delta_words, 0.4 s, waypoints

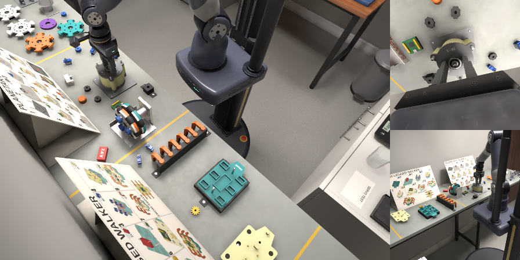R -276 713 723, 0 100 0, -70 0 72, 38. Base. Camera 1669, 5 84 54, 100 -6 0

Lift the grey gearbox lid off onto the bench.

R up 22 close 10 B500500500
